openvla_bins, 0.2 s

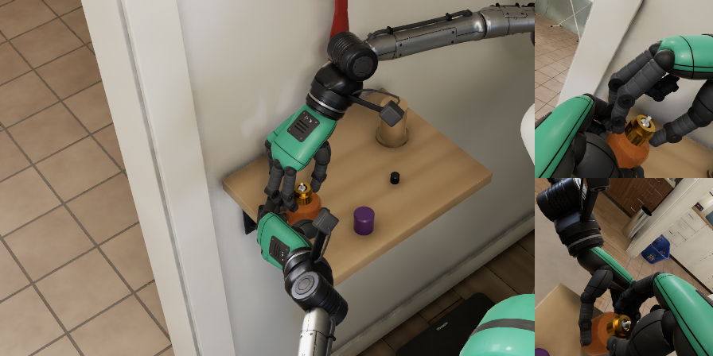R 51 22 1321, 3 68 73, -78 48 -41, 33, tips 15 22 125, 24 70 126, 6 71 125, -10 40 66, -22 40 59. L 53 45 1358, 40 -37 84, 91 29 -30, 44, tips 16 -13 124, 21 -71 125, 4 -73 126, -13 -72 121, -27 -84 109. Camera 1083, -6 -67 -74

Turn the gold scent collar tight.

129 128 127 124 81 76 86 128 128 128 128 128 128 128 128 128 128 128 128 129 128 129 128 128 128 128 128 128 78 127 128 127 128 128 128 128 128 128 128 128 128 128 128 128
